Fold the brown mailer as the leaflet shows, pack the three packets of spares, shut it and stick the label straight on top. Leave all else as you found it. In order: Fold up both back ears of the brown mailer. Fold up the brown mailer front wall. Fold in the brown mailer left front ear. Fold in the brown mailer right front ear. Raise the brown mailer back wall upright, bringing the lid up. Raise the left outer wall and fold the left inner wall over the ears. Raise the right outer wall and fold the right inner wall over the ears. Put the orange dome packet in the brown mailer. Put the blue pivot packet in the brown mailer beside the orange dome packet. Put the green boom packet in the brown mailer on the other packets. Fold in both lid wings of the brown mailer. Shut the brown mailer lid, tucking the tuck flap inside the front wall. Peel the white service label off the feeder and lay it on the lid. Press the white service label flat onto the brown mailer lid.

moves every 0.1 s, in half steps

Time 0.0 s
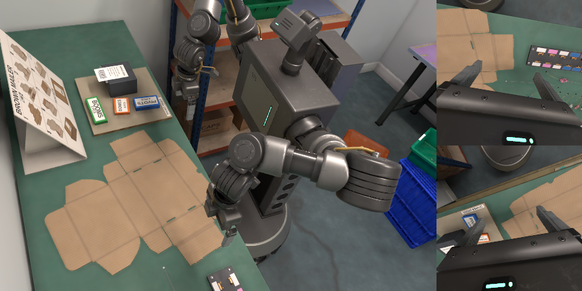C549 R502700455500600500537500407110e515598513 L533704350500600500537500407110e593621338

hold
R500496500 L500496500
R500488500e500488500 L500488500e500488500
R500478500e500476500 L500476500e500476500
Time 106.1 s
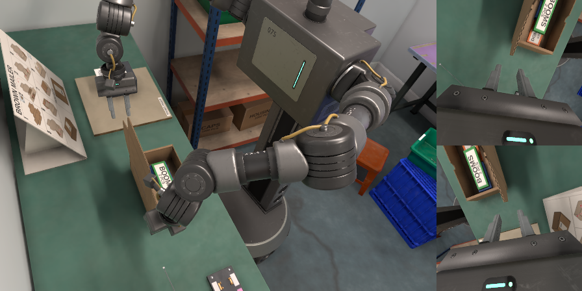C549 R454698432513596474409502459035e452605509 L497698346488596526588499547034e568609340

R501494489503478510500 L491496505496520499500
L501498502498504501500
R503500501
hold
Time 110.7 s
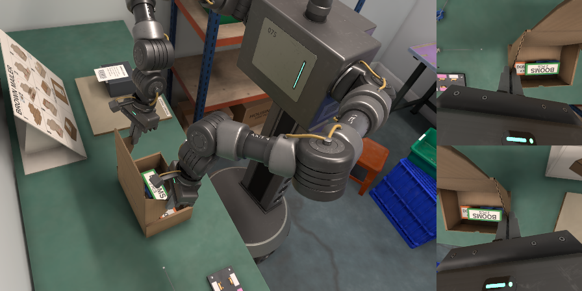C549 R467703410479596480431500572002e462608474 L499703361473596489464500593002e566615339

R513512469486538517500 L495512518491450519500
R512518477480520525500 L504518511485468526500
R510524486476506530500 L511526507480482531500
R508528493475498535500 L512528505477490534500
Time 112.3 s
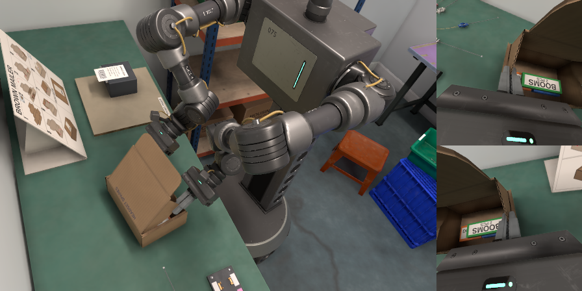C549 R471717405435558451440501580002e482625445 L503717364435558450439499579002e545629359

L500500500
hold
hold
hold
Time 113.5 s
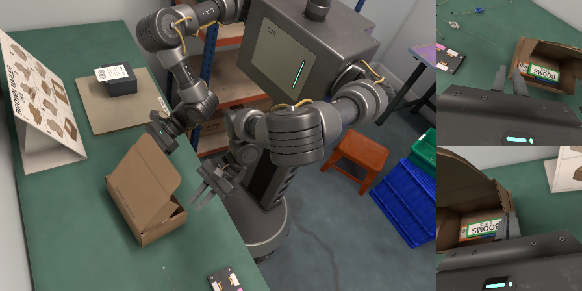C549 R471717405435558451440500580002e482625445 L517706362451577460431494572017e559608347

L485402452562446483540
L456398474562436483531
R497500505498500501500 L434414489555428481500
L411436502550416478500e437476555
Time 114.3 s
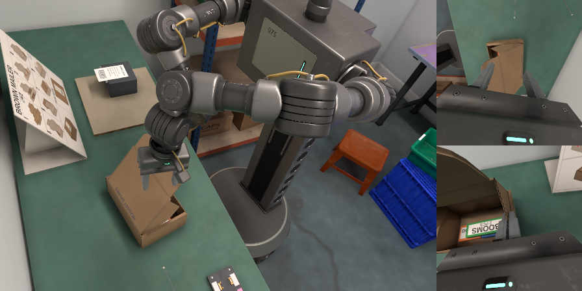C549 R471717405435558451440500580002e482626444 L491681364497600498408496460062e553597359

L452520590506448494500e438522576
L486524557501474497500
L512526526
L525532513
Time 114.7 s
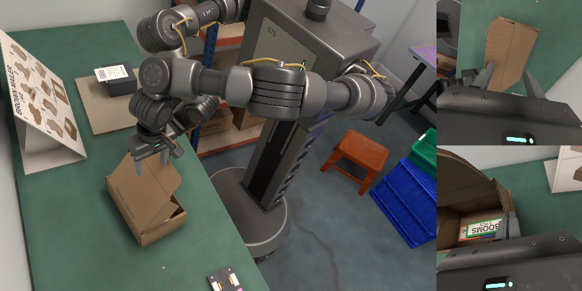C549 R471717405435558451440500580002e482626444 L486686378501600500421500439062e545601368

L524540511
L521552512
L514558510500500500500
L503560503
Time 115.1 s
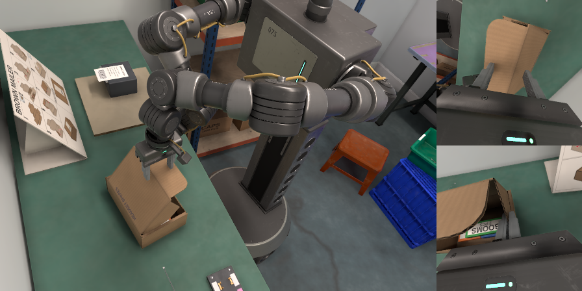C549 R471717405434557450440500580002e483626444 L490695381501600500421501439062e546606364

L494556494
L485550486
L480542483497502505488
L478530482491502511500
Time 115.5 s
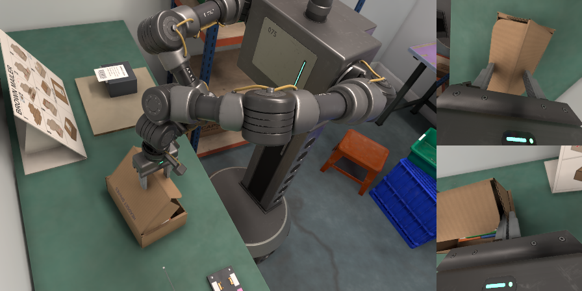C549 R471717405434557450440500580002e482626444 L487704379500600500421500439063e544613364

L483520484488500514500
L490510488491500511500
L496508495497500505497
hold
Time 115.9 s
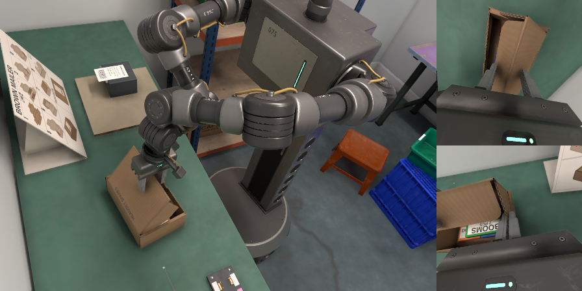C549 R471717405434558451440500580002e482626444 L485706377493600495421491439050e544614363

hold
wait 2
R502500499498498501514
hold
hold
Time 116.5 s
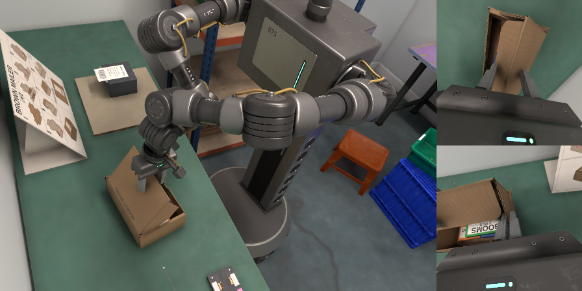C549 R471717405434557451440500580012e482626444 L485706377493600495421491439049e544614363

hold
R498500501499500498500
hold
R506498505
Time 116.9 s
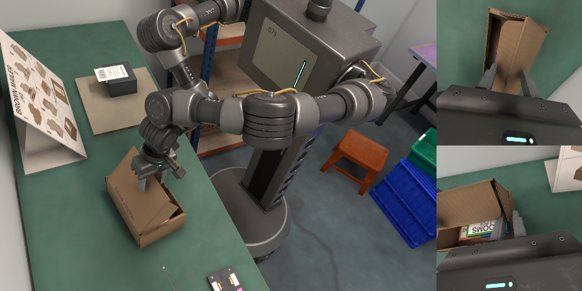C549 R471717405435558450440501580016e482626445 L485706377493600495421491439049e544614363

R524490518502498499500e534484475
R540480529505498496500e559462461 L501506497
R554470540508500493500e571444459 L504508499497502503500
R544468547508500491500e551444476 L506512500492502509500
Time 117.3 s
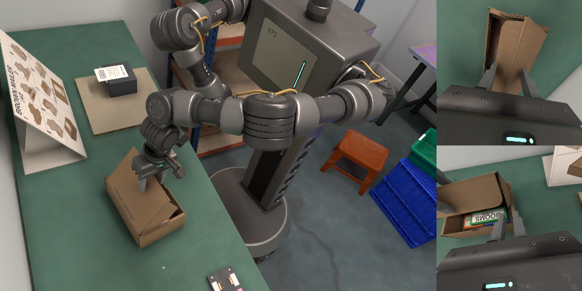C549 R480712412438562452439500579016e492619438 L485707377491599493421489440050e544614363

R506472555508500491500 L509520503488500516500
R470474558508502491500 L511526507484500522500
R453480558506502492500 L511532509480500525500
R452480561505502490534 L511534509477500528500
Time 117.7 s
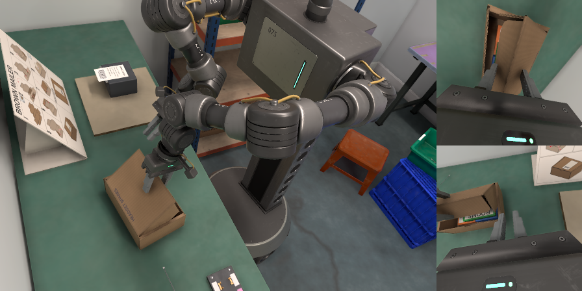C549 R474707424441567455439500580016e485610445 L488712379475595480425468442050e546616359

R456484560504508486500 L511534509479502527500
R458488559502518480500 L511530507480502525500
R456492562501528475500 L508526506484502522500
R459496563497534470500e414492644 L508522506
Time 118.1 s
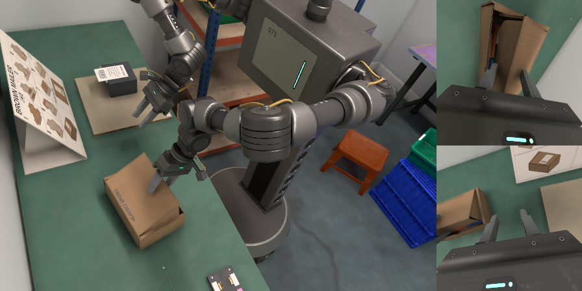C549 R465705437446576464453507588050e467604468 L489718380459586469432448448050e544621361

R457496564496536468500e420506656 L514514510508500491500
R457498564498536467500e434516659 L522510516520500471529
R457496564498536467500e453520653 L527510521529500460500
R459498563498536467500e467526644 L529514520533500458500
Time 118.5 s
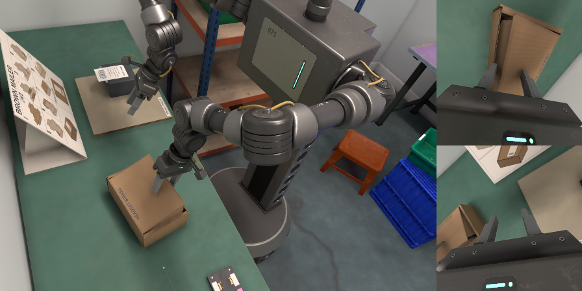C549 R456704450458587476480518596050e453606500 L494720384477596482424471442059e545621359

R457496564496536468500 L521516514533500458500
R457498564497536470500 L510514505530500461500
R459500563499536469500 L503516503522500470500
R458500561499536471500 L501520502515500481500
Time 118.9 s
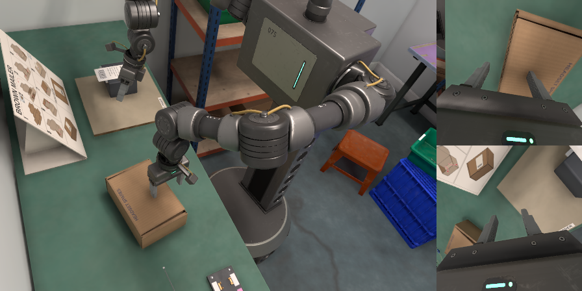C549 R448704464474595483511520597050e451610525 L496723385501600500421500439080e544625360

R458500561502538474500 L500522500508502491500
R459502563506540477500 L502518499
R459504563509540481500e506500532 L502514499
R457504564511540480500e505498524 L501498497502502499500
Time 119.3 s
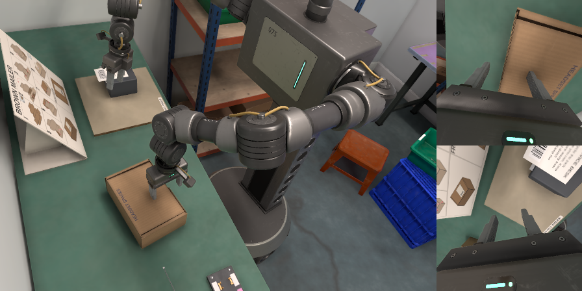C549 R439704477486599493541513590050e452611537 L496725385502600502420502439080e544627361

R454506562511542482500e503502518 L503460491504510501500
R456508562511542482500e502506512 L502426474504522507460
R459506563511542482500 L501418456505542515460
R461502564511540482500 L502430439505560522460e559436446
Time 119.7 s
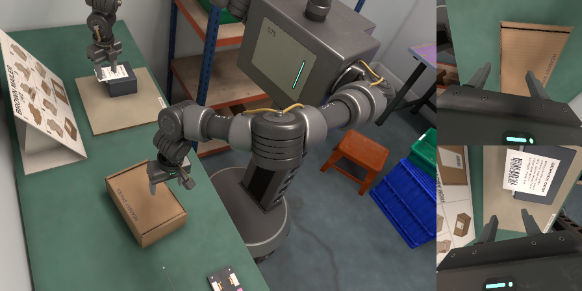C549 R430706490500600502567499574050e453612540 L496711379495600505409498459067e550618354

R461504562512540484500 L499438423503570522460
R460506560511542482500 L496438413503574524460
R462508554511544482500 L495442416503574524460
R466518546516538476500 L495442416503574524466
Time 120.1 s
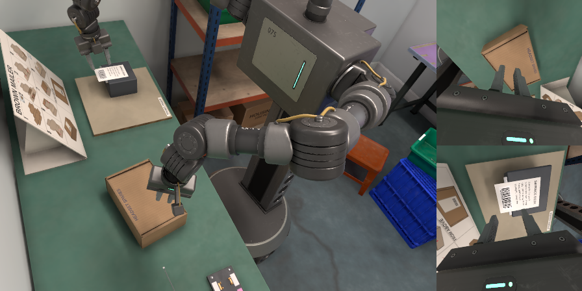C549 R421707503515598508585483550050e452615538 L495699362482598513402481510013e564607343

R475538535520520469500 L495440416503572524500
R483544520518506469500e481546370 L497448428502562520500
R489526505e492524414 L497472457501534510500
R494506502503500497500e499508469 L500492485499512504500
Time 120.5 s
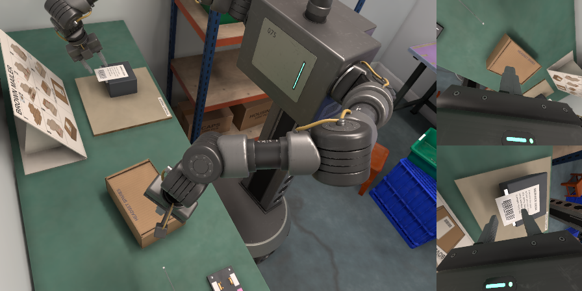C549 R418713506532593516583464542050e448622517 L494690349478595522414470542000e571603339

R501500504500500500500
L502496508
hold
hold
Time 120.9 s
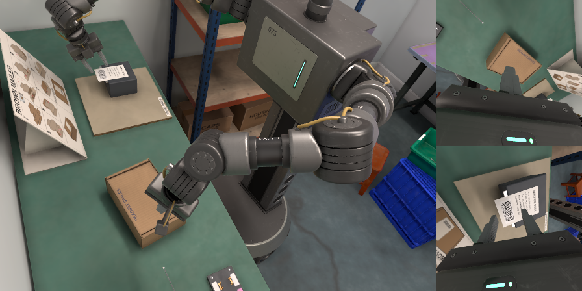C549 R419714507532593516583464542050e448623517 L495690350477595521415470542000e572603339

hold
R499498498 L499502498
R499498498 L499502498
hold
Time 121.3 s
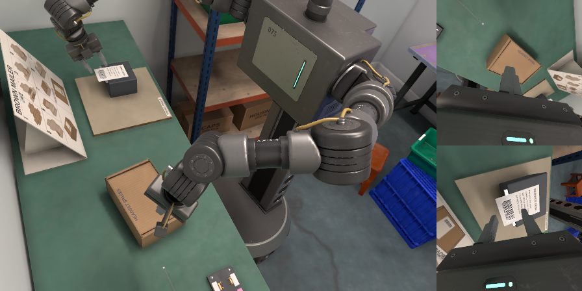C549 R418713506532593516583464542050e448623516 L495690349477595522415470542000e571603339

hold
R503530497506500492500
R508554498508500485500
R515548500507500487500
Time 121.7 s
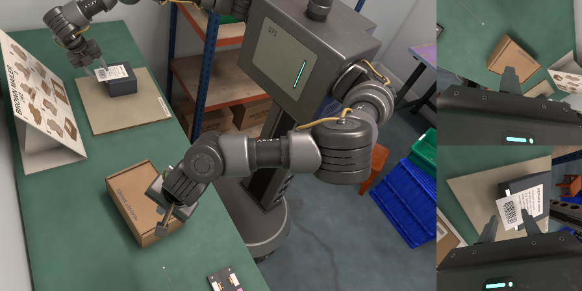C549 R419720506538590520580457541050e448630507 L495690349477595521415470542000e571603339

R516522505
R516502510
R513490509 L504496505500500500500
R508484504
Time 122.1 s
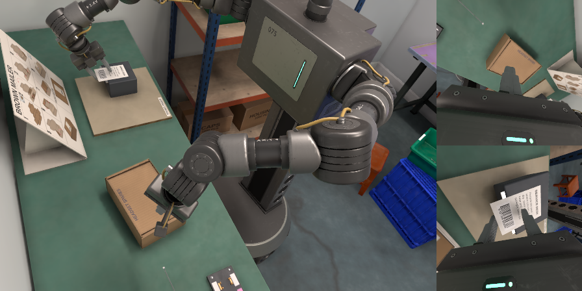C549 R422721507539590520580456541051e448630510 L495690350477595522415470542000e571603339

R504484501 L499502498
R507482502
R509480503
R508486504
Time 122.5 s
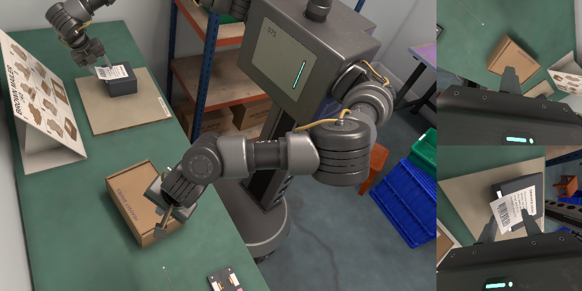C549 R423717507539590520580456541051e448627513 L494691349477595522414470542000e571603339

hold
hold
R502502499500500500460
R503502501500500500460
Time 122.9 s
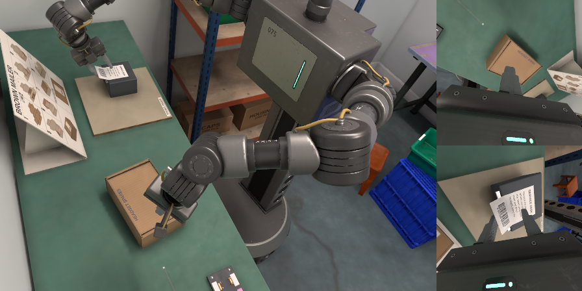C549 R423717507539590520580457541051e448626514 L494691349477595522415470542000e571603339

R503500501499500498460
hold
R508504504501500497464
hold
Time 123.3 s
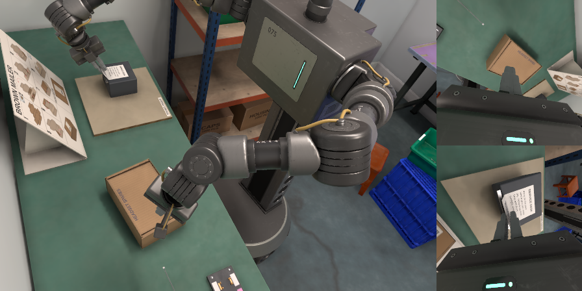C549 R422715507538590520580457541001e448626513 L495691349477595522415470542000e571603339

hold
hold
hold
hold
hold
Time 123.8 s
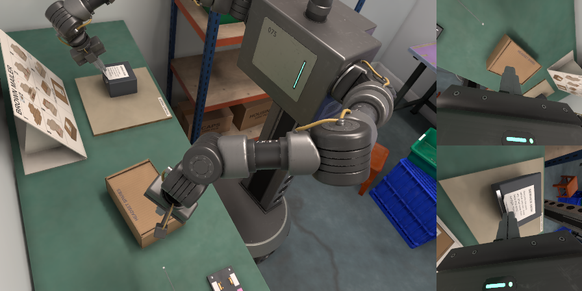C549 R423716507539590520580457541000e448626513 L495691349477595522415470542000e571603339

R509472508492500515500
R511434509485500532500
R516406504478500543500
R519402488476494543500
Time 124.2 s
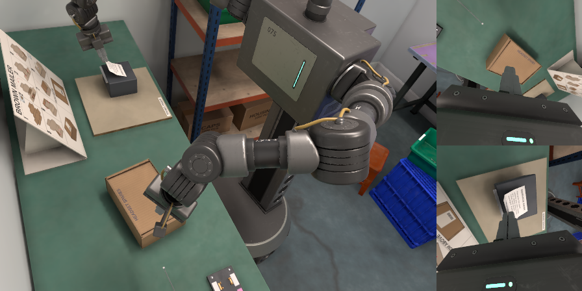C549 R425703508517598509587481545000e452615538 L494690350477595522415470542000e571603339

R522412464480480538500e538452591
R527452433495452518500e511454495 L500504494
R533488410511430501500
R538504394517420495500e480462374
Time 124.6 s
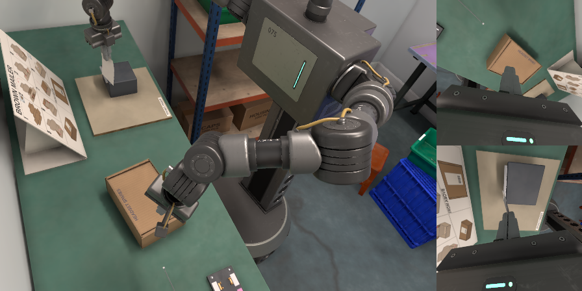C549 R431694493502599511566491575000e455606541 L495691349477595522414470542000e572603339

R542504393517420495500e489458361 L497502499
R545502394517420495500e498464356
R545504396517420495500e506478358
R544506392517420495500e517486359
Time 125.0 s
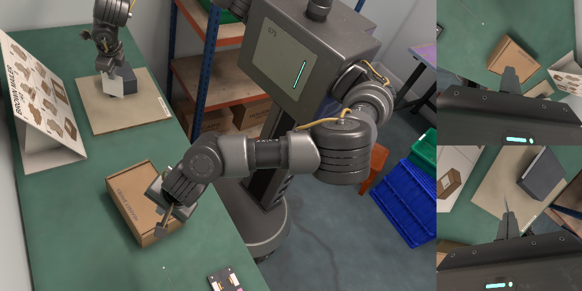C549 R440695471496597523513478597000e454599511 L495691349477595522415470542000e571603339

R542504391515422495500e527490364 L500500500
R542504391515422495500e537492367
R542504393515420495500
R542504393513420502500
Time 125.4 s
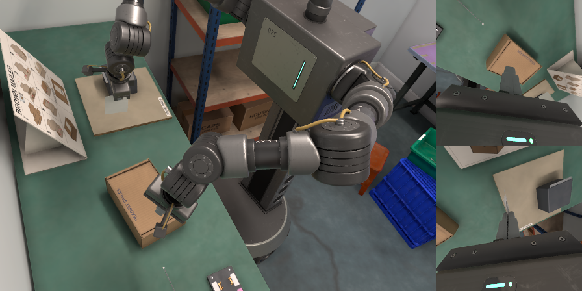C549 R449696448483594528457467584000e461597483 L495691349477595522415470542000e571603339

R544504392511420507500
R544504392506420513500
R542504393503420516500
R540504393501420518500
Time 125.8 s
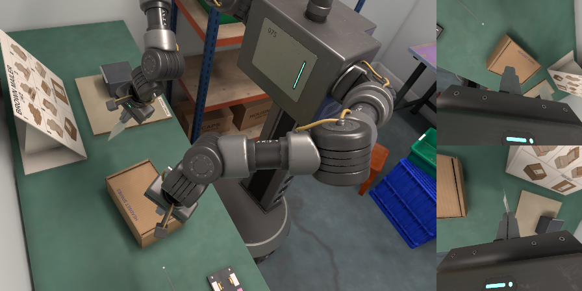C549 R458697425460590516422458546000e474597463 L495691349477595522415470542000e571603339

R542504391503420518500
R542504393503420516500
R544506390503420516500e537514457
R540506393501420516500e516526472
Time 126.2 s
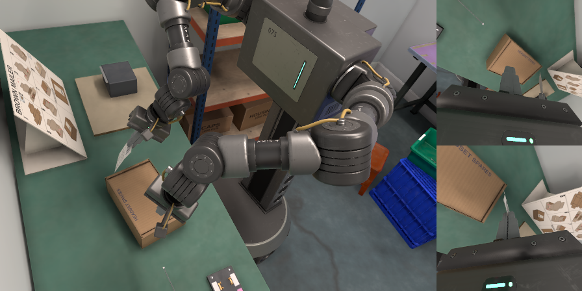C549 R467698402448585491415447495000e484598450 L495691349477595522415470542000e571603339

R540504393501420516500e504534480
R540504393501420516500e496538487
R536502405501430516500e497528490
R519502446500460508500e499512496
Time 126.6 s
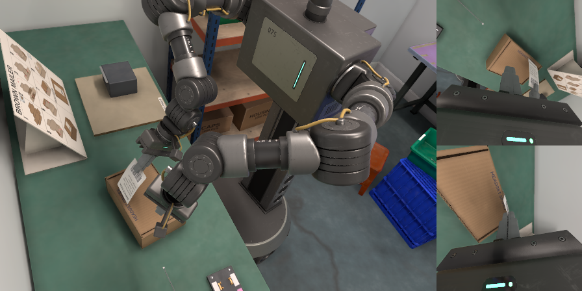C549 R475699381450579465436439454000e485605447 L495691349477595522415470542000e571603339

R507500481499486503500
hold
hold
hold
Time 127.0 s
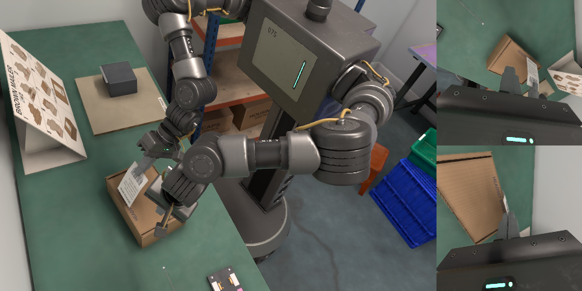C549 R475699381450579463437438453000e485605447 L495691349477595522415470542000e571603339

hold
R499500504
R500500506
hold
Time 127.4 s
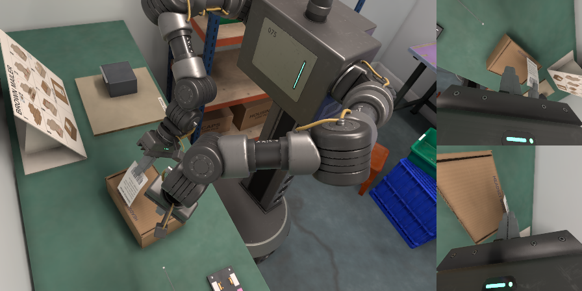C549 R475699381451579463437438453000e485605447 L495691349477595522415470542000e571603339

hold
R500500500
hold
R501506502 L492508509
R504518507 L475526529
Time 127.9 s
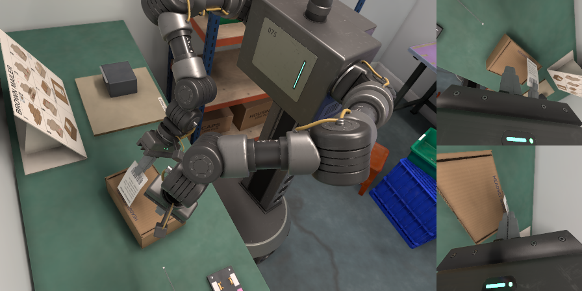C549 R476699381450579463437438453000e485605447 L494691350477595522415470542000e571604339

R504524511502498499500e487528500 L462540545
R500522508e484530503 L456546553
R501516504500500500500e488526502 L455546551
R508510504e497512499 L456546549
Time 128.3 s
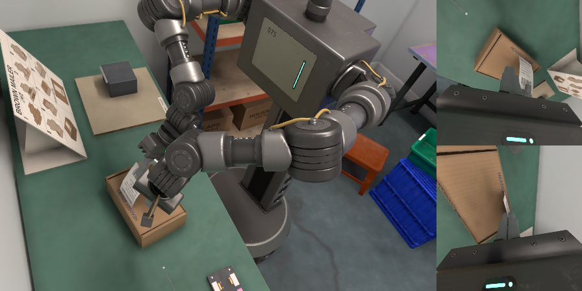C549 R476704383451579463437439452000e483610447 L485700360478595522414470542000e561610345

R516512510 L458546548
R521520514 L459544550
R524530518 L457546551
R525540520 L457548551e455532545
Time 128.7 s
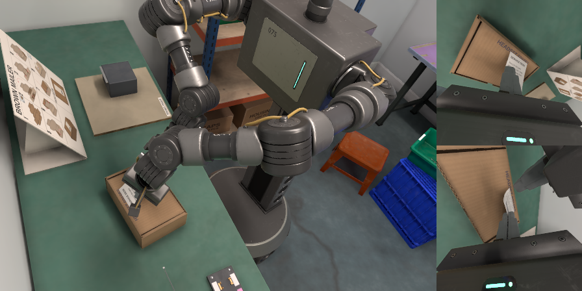C549 R480708385451579463437438452000e483613446 L477710370477595522415470542000e551619352

R520544519 L460550548e458534546
R517542514 L464552547e462546545
R511534507e493540498 L474550537e471546536
R505522503e490538501 L487542519
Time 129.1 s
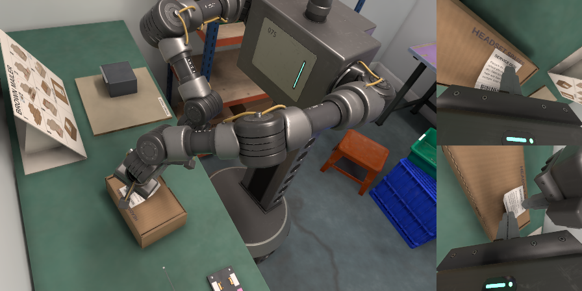C549 R484716388451579463437438452000e484620444 L469721380478595522414470542000e543627362

R501512502500500500513e489524505 L495528504
L500514500
L502508499
hold
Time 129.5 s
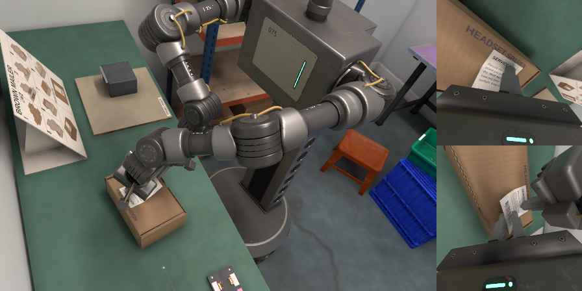C549 R484718389451579463437438452013e482623444 L468724380477595522415470542000e542630363

R506492505 L503504501
R519472515 L507496502
R537454526 L518490509
R549442535e534432487 L537486526
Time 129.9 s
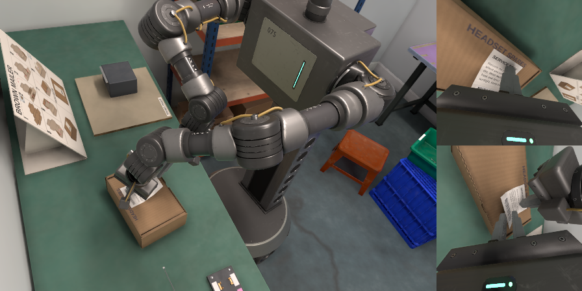C549 R487713392451579463437439452013e484619444 L470723381477595522414470542000e543628361

R540448542500500500540e533428492 L544492533
R509462550500500500540 L532512522
R479478555502500499540e485462526 L514522510
R463484557502502499540e487456527 L499518503
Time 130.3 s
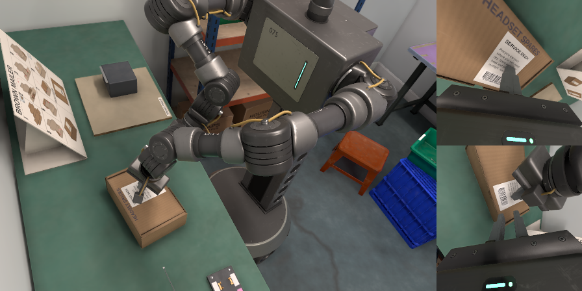C549 R491704401451579463438438452027e486607446 L477724386477595521415470542000e546627357

R465482557500502500533e484458530 L499504503
R471480555500500500500e474466537 L506496505
R470480553 L519488513
R470482553 L538486528
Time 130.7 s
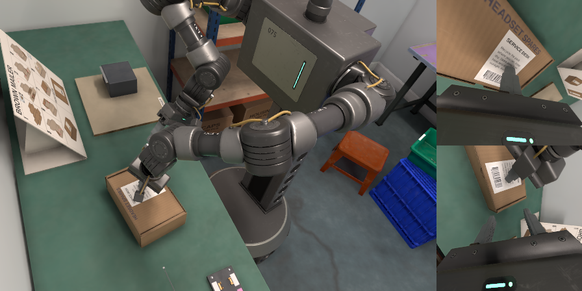C549 R484700413451579463437438452060e481600453 L478723387477595522415470542000e547626357

R469482556 L544496533
R471482555 L530514524
R476484545 L514524510
R486492523
